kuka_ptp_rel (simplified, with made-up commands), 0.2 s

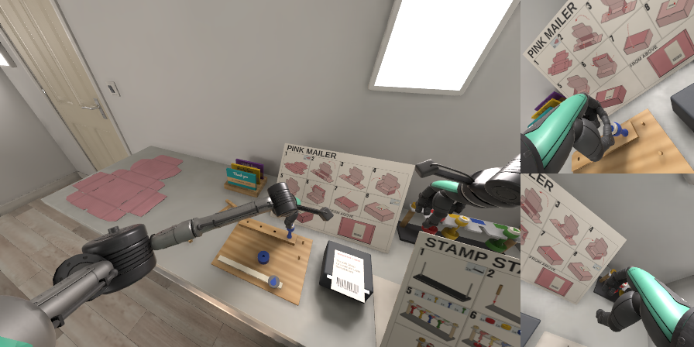R joints 65 81 -60 119 55 -73 61, 481 -352 217, 0 1 -100, 94 -34 -1, 34, tips 15 22 124, 24 71 125, 6 71 125, -10 41 66, -21 39 59. L joints 56 21 -68 95 26 -76 54, 518 -24 89, 0 1 -100, -97 22 1, 0, tips 18 -40 106, 20 -51 108, 6 -43 72, -10 -41 63, -21 -40 57. Torso joints 298. Base. Head 9 31. Camera 121 13 570, 80 13 -58, 15 -99 -1

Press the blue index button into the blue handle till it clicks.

R: GRIP(34.0)
L: PTP_REL {A1 -0.19, A2 0.00, A3 -0.46, A4 -0.48, A5 -0.27, A6 0.71, A7 0.23}
L: SET_middle({middle_x 0.1, middle_y -0.1, middle_z -1.8})
L: SET_ring({ring_x 0.0, ring_y -0.1, ring_z -1.6})
L: SET_little({little_x -0.1, little_y 0.5, little_z -1.5})
